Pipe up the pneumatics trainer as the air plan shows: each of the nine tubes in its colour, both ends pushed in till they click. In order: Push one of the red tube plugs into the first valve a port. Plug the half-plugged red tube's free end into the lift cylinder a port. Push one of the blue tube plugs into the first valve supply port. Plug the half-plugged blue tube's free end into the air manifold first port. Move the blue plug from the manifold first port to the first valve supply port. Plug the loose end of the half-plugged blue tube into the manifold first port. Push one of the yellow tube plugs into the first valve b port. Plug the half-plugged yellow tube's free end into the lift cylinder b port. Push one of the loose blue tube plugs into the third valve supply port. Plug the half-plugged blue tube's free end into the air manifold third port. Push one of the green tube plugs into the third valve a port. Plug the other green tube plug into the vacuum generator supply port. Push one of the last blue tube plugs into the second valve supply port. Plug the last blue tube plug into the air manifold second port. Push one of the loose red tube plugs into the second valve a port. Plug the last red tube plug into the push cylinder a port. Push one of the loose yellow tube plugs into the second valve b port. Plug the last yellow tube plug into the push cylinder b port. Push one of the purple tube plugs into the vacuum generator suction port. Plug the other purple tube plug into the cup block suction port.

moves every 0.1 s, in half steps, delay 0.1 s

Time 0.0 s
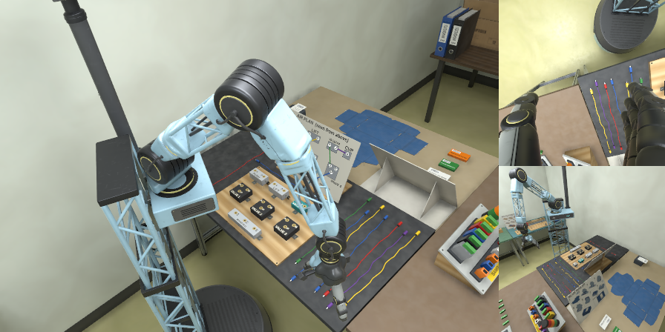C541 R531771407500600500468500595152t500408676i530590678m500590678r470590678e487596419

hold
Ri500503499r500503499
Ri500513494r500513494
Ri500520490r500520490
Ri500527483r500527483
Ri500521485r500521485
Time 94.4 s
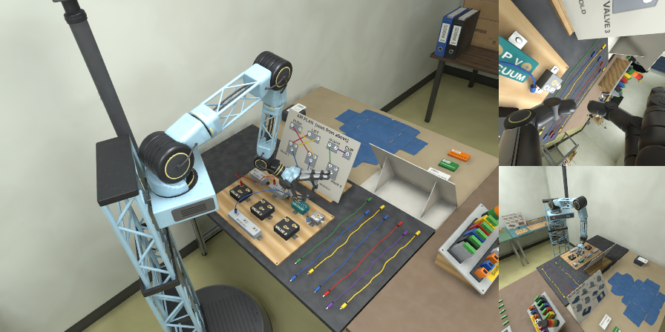C541 R540808548576556467561421506017t500479658i530621660m500519660r470624657e502655560

R623520495545508476500i500505496
R624522493549504481500i500503497
R623526495552502486500
R623528495555498490500i500504496
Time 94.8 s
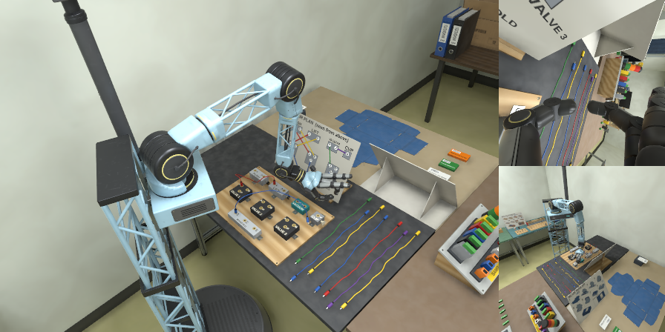C541 R566813547582552478547415475017t500479658i530621661m500519660r470625657e512661549

R621530495558496497500i500503497e570524383
R615532494558494503500i500503497
R609532493559492509500i500503497e560524367
R597538494558490515500i500503497e543524392
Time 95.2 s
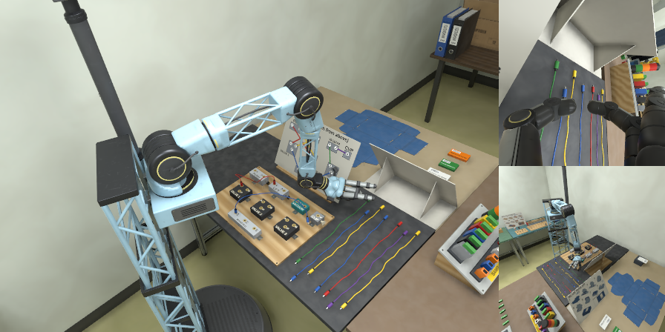C541 R594820547583556503547434441017t500479658i530618663m500519660r470625657e527668522

R586540498555490521500i500503497e532526410
R574544498550490524500i500503497e529536406
R562552498544490525500e532556380
R555554499539490522500i500505496
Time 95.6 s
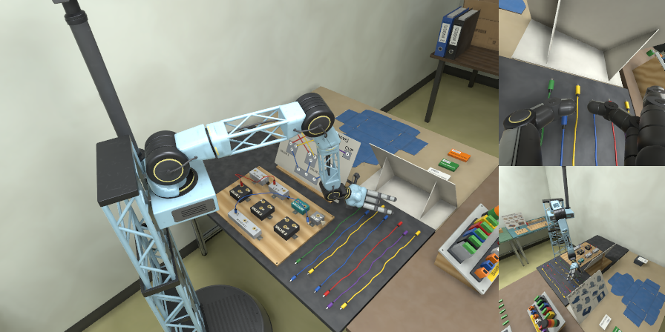C541 R610829548573562528558466426017t500479658i530616665m500519660r470625656e533677503

R545552499531492518500i500506495
R529554499522494514500i500505496
R516540503513496509500i500505496
R506528503507496503500i500505496
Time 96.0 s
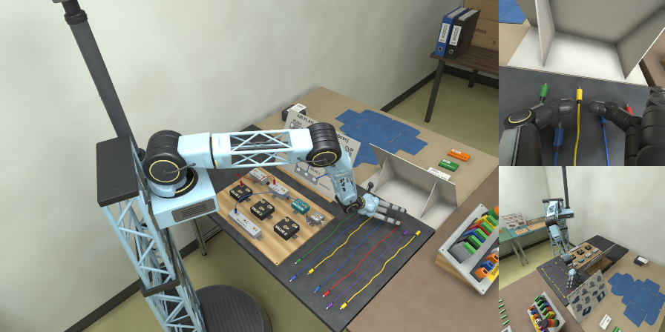C541 R617839548566564540562484424017t500479658i530620661m500519660r470625656e535691486

Ri500505496
R500504500
hold
Ri500502498
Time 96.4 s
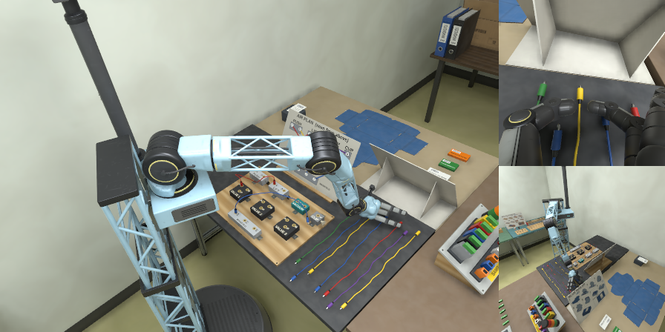C541 R618841548565563542563485424017t500479658i530623658m500519660r470625656e535694483

hold
hold
R496492499t500498500m500502500
R491480496
R486462489500498502500
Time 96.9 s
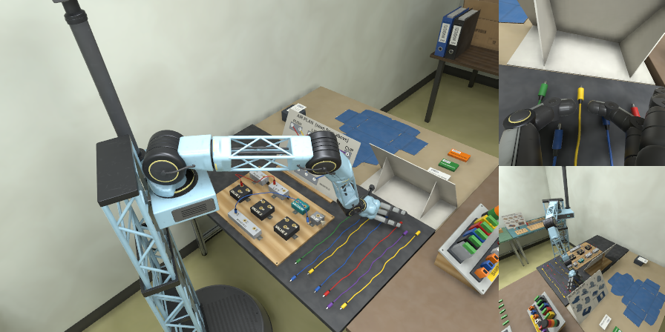C541 R617839548565563542563485424019t500478658i530623659m500520660r470625656e535692483

R479444484500492502500
R465426483497480504500e505414454
R452410487495466507500
R443398491490458510500
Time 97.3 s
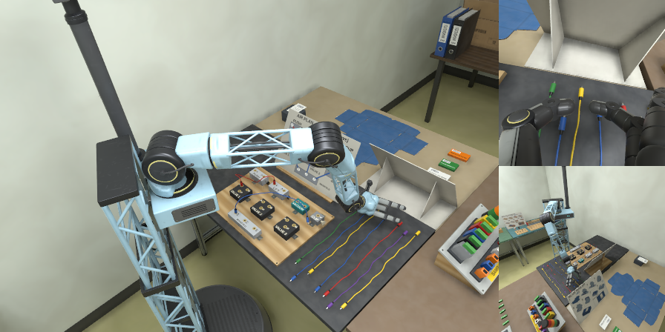C541 R609825545558566548573485433021t500477658i530623659m500521660r470625656e536675474

R436394492486454509500
R427398496482452511500
R417406498475450512500
R404422500469450514500
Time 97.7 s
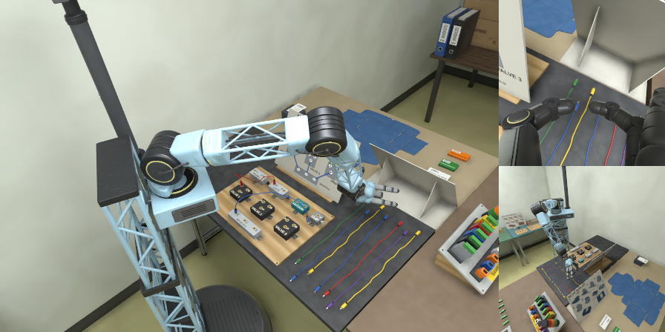C541 R594805544537576554591483462021t500477658i530623659m500521660r470625656e533653461

R392440499464450517500
R384456502460452519500
R381468503455454520500
R376478509453454523500e496468530
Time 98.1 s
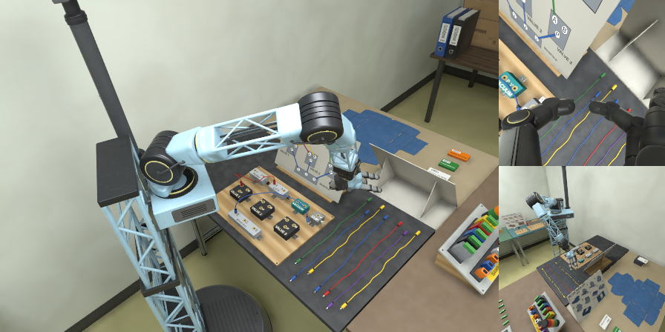C541 R571795543512592538599488497021t500477658i530623659m500521660r470625656e528638459

R376484510450456527500e501480547
R376488507450456527500e505490570
R374492510450456527500e505498591
R373494512452456527500
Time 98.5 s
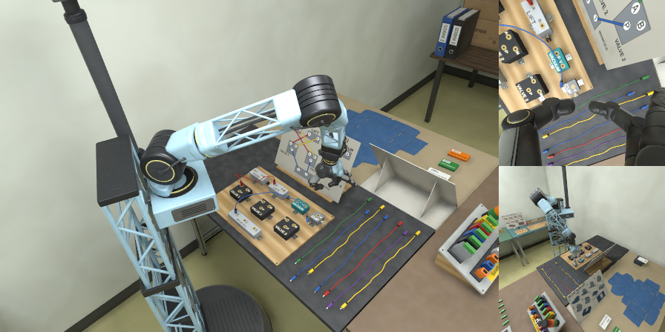C541 R548793544491599510597506525021t500477658i530623659m500521660r470625656e528634467

R373496512456454528500
R373500512458452527500e503528611
R371502512462450525500
R371502514467448522500
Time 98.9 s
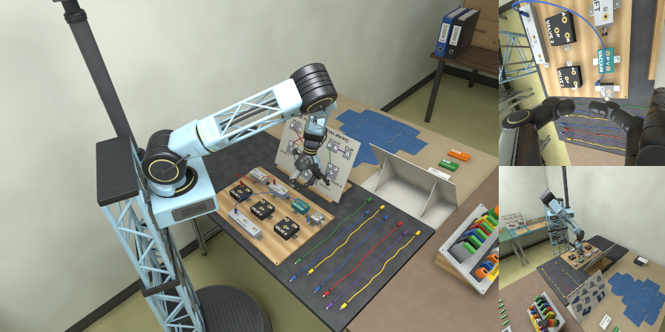C541 R521792545477594476581533548021t500477658i530623659m500521660r470625656e529636488

R369502513472448517500e484524615
R369502513480446510500e476516612
R369502513487446506500e468508612
R371502514494446499500e457494614
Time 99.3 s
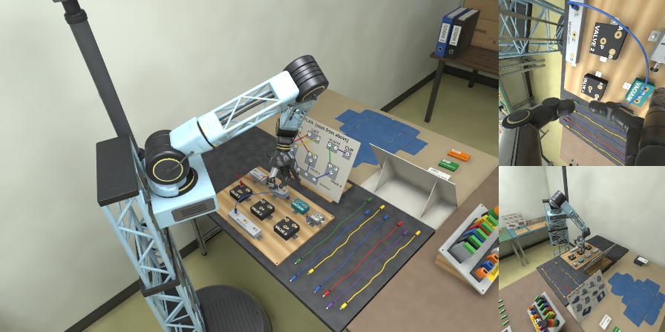C541 R495793547482586452555549568021t500477658i530623659m500521660r470625656e526640510

R373504512502448492500e447488614
R384504508507452485500e445490605
R397504506512458482500e442494599
R407508506514462480500e433496603
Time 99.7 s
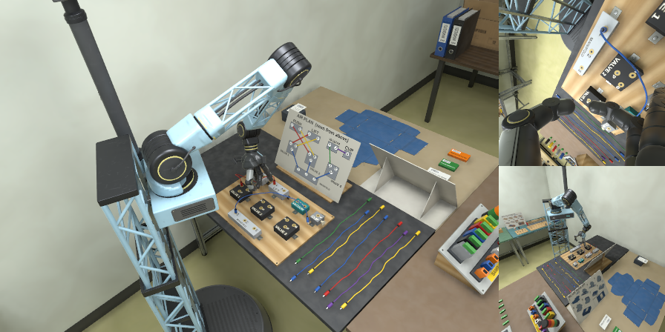C541 R468794549509588453529543585021t500477658i530623659m500521660r470625656e512639539

R415512508516466479500e422500609
R421514507517468477500e415512612
R430518505519468475500e409530611
R436526504521470474500e405552610
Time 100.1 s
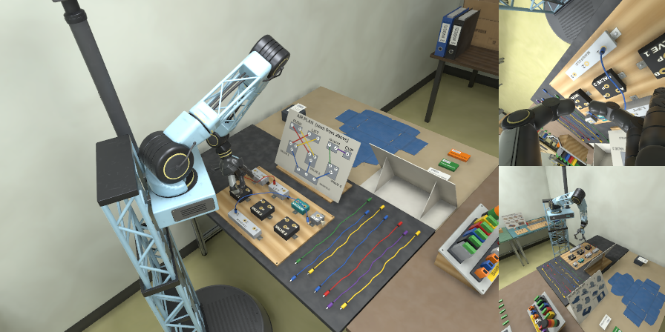C541 R454796551531589466515531594021t500477658i530623659m500521660r470625656e500640556

R442534503521472474500e400570607
R449546502522474472500e398592605
R455560501522474472500e389618599
R457570502522474472500e381636589
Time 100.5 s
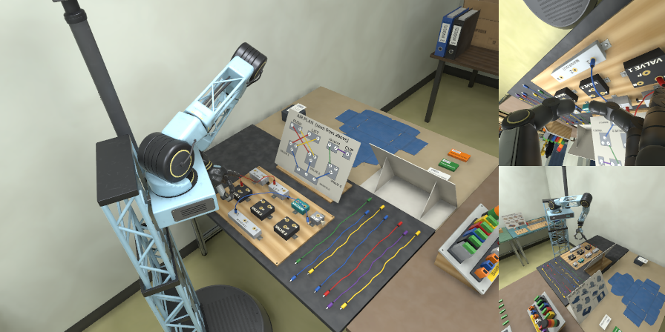C541 R443804552552584488501514599021t500477658i530623659m500521660r470625656e480653578

R467584502519478475500
R477594502518482479500
R492586500513488486500
R500570498508492491500
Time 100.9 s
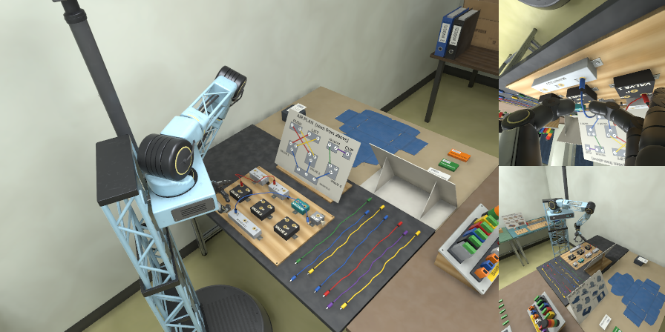C541 R437822554565575507487502599021t500477658i530623659m500521660r470625656e458681593

R504548499
R502530498
R502512500
hold
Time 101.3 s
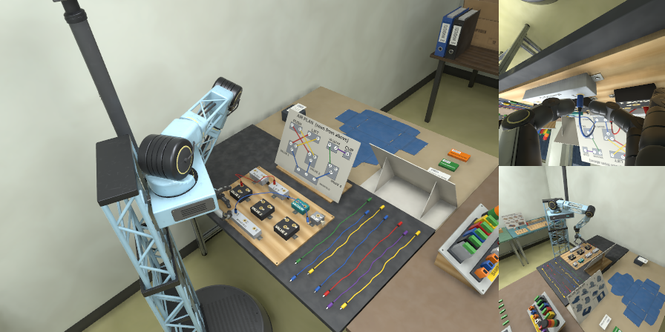C541 R438831554567573510485500599021t500477658i530623659m500521660r470625656e451693594

R500500500
hold
hold
hold
R502500498
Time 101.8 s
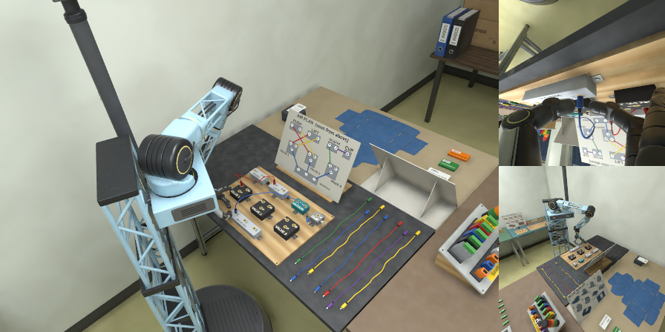C541 R438831554567573510485500599021t500477658i530623659m500521660r470625656e451694594

R506502499
R510504500
R510504500
R510504500
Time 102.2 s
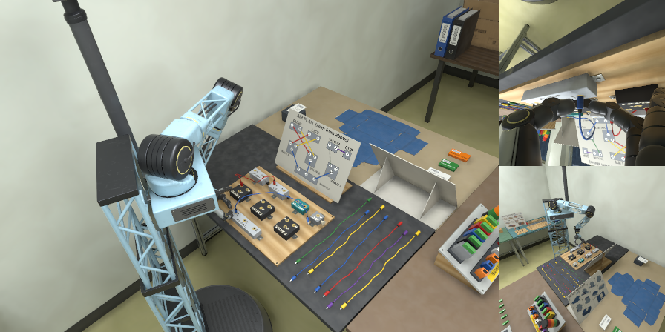C541 R439831554567573510485500599021t500477658i530623659m500521660r470625656e452694593

R510504500
R510502500
R510502500
R510502500
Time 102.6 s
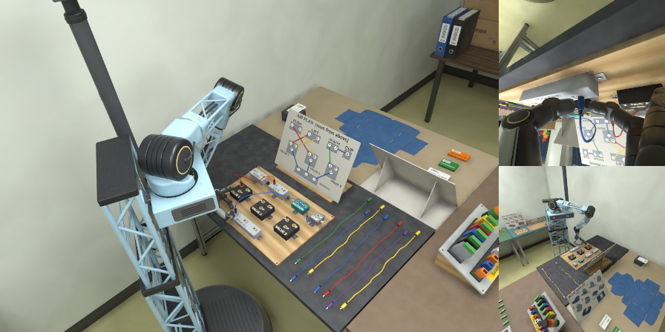C541 R441832554567573510485500599021t500477658i530623659m500521660r470625656e453694593

R512502502
R512502502
R510502502
R508502500
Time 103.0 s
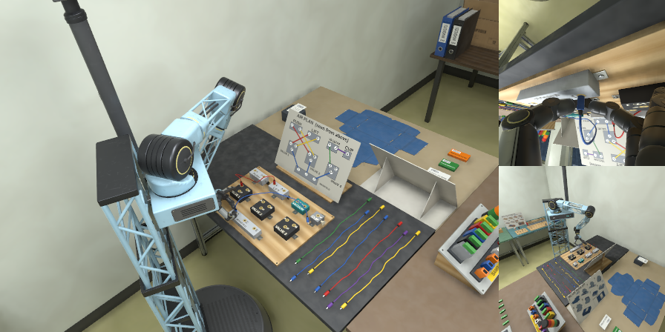C541 R443833554567573510485500599021t500477658i530623659m500521660r470625656e455693593

hold
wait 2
Rt500504500i500502498m500497500
Rt500506500m500495500
Rm500495500
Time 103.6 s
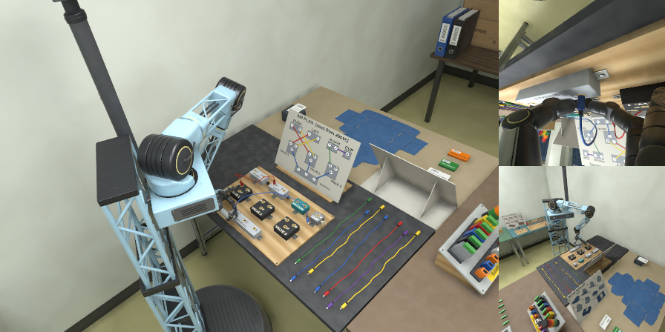C541 R444833554567573510485500599020t500478658i530623659m500521660r470625656e455693592

Rt500504500m500495500
Rt500498500m500495500
Rm500495500
Rt500500499m500498499r500500501
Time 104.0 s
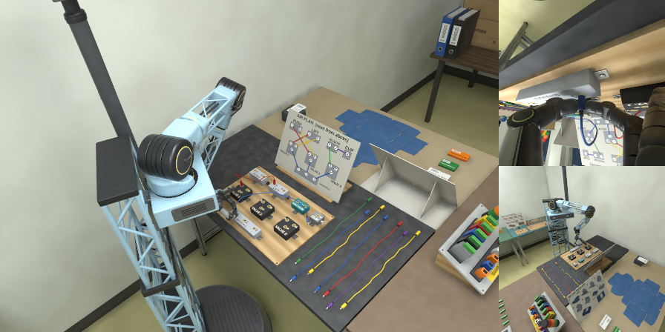C541 R444833554567573510485500599009t500481658i530622659m500514660r470625656e455693592

Rt500505498i500499500m500494496r500497503
Rt500507497i500495504m500492495r500493506
Ri500492506r500493506
R500498500t500506498i500494505m500491496r500492506
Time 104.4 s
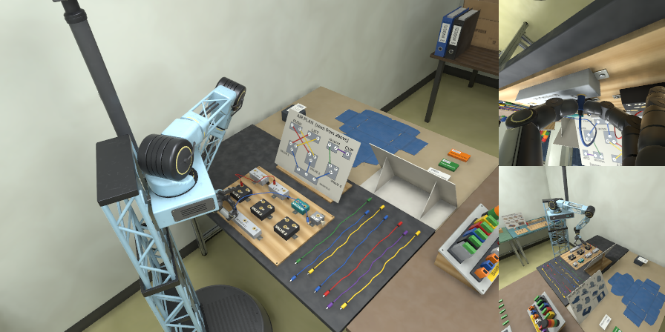C541 R444833554567573510485500599007t500482657i530617663m500513659r470622659e455693592

Ri500496503r500492506
Rt500506497i500498501m500490495r500492506
R500496500t500507497m500489494r500492505
R500494500m500488494r500492505
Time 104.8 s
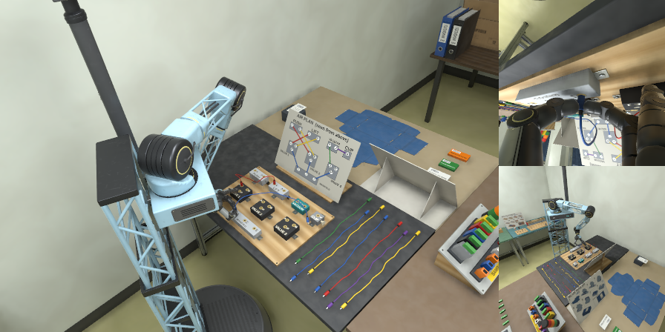C541 R444833554567573510485500599006t500483658i530609669m500512660r470612667e455693592

R500490500t500508496i500496502m500487493r500492505
R500488500t500509495i500495503m500485491r500492505
R500486498t500510494i500494503m500483490r500492504
R500484498t500512493i500495503m500482488r500495502
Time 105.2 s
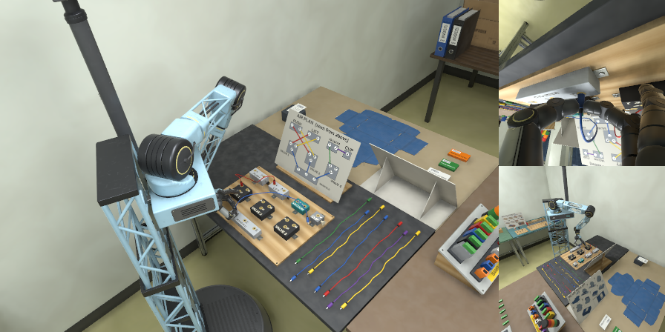C541 R444832554567573510485500599005t500483658i530605672m500512660r470603673e455692593

R500482500t500512492i500496502m500480487r500497501
R502482500i500496502r500497501
R500480500t500514491m500479486
R500482498t500512493i500498501m500484491
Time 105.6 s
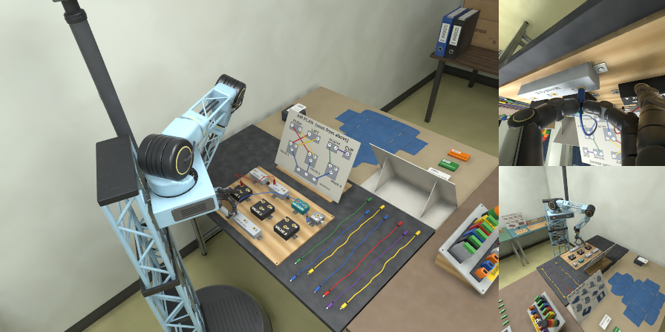C541 R444829554567573510485500599000t500485657i530600675m500508658r470597675e456689593

R500492500t500510495i500498501
Rt500511495m500486492
Rm500485492
Ri500499500
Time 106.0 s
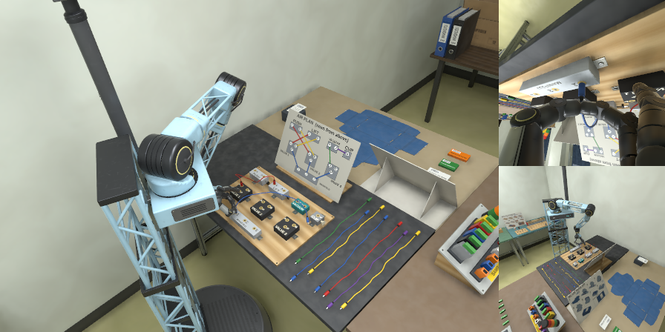C541 R444827554567573510485500599000t500488656i530597676m500505657r470595676e456687593

Rt500511494i500499500m500484491
Ri500499500
Rt500509495i500503498m500487493r500503499
Rt500501498i500515492m500499498r500514493
Rt500492502i500521487m500511502r500519489
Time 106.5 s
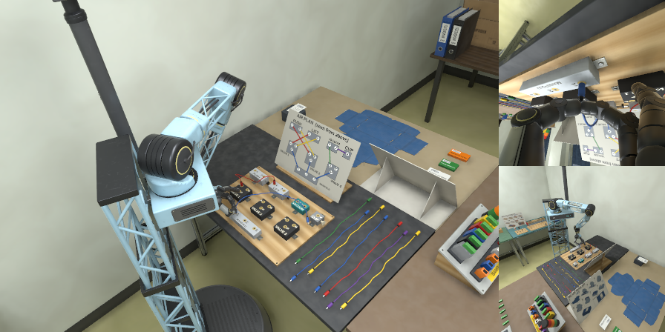C541 R444827554567573510485500599000t500488657i530596676m500505657r470596676e456687593

Rt500490502m500514503r500516490
Rt500491502i500515488m500515503r500516489
Rt500495500m500509502r500512490
Ri500506495m500503501
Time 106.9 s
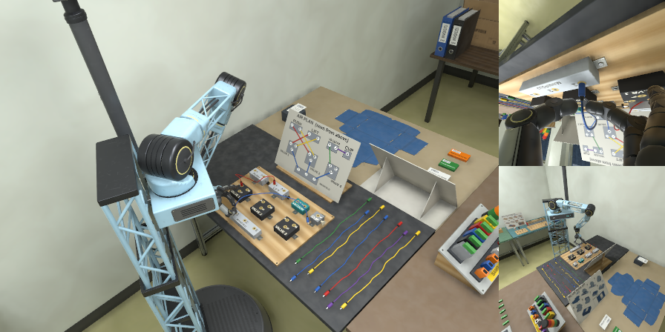C541 R444827554567573510485500599017t500479658i530620661m500520660r470619662e456687593

Rm500499500
Ri500501499m500499500
R500502500i500501499
R500508500
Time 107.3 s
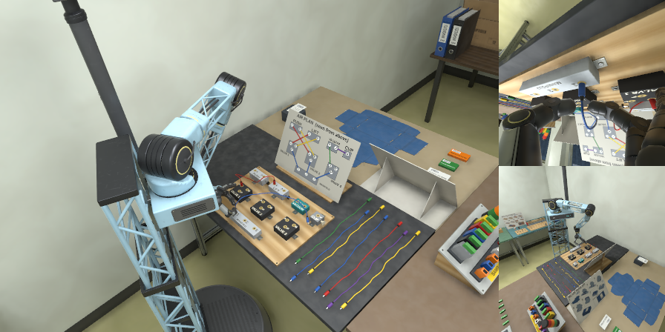C541 R444827554567573510485500599019t500478658i530624657m500520660r470624657e456687593

R500514498i500501500
R500518498
R500520500
R500520500
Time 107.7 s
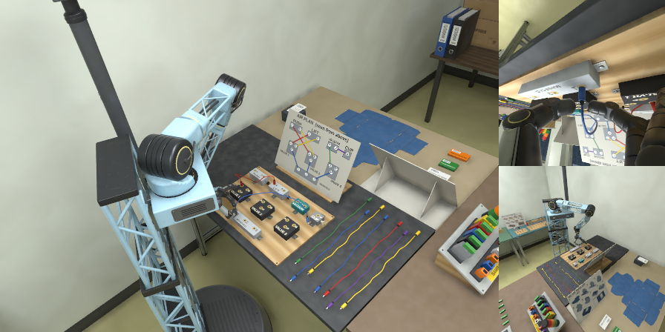C541 R444830554567573510485500599019t500478658i530625656m500520660r470624657e456691593

R500516500
R500512500
R500508500
R500504498
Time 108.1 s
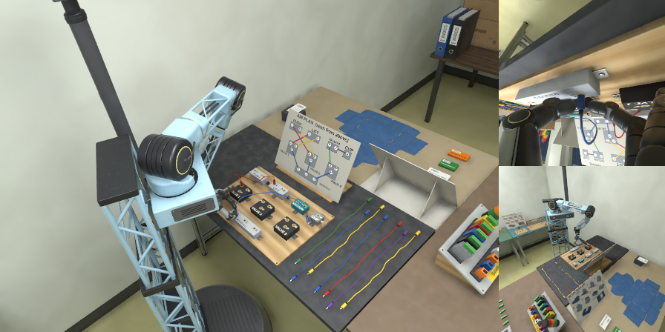C541 R444833554567573510485500599019t500478658i530625657m500520660r470624657e455693593

hold
hold
hold
Rt500504500m500496500
Rt500505500m500495500
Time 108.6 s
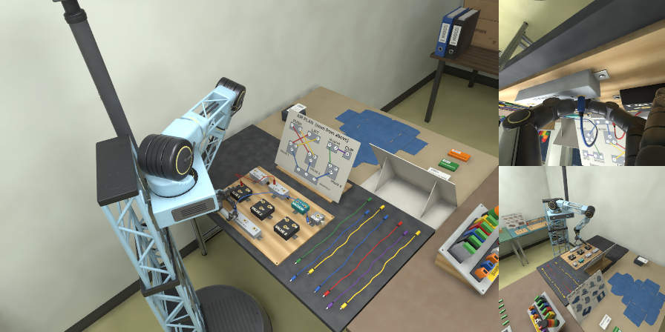C541 R444833554567573510485500599019t500478658i530625657m500520660r470624657e455693592

Rm500495500
Rt500504500m500495500
Rt500498500m500495500
Rt500499500m500499500
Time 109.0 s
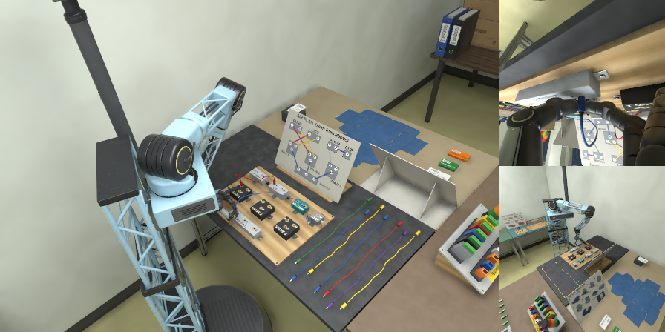C541 R444833554567573510485500599009t500482658i530625657m500515661r470624657e455693592

Rt500504497i500498502m500492495r500499502
Rt500510495i500494505m500486491r500496504
Rt500512493i500491507m500481488r500493506
Ri500492506m500483489r500493506
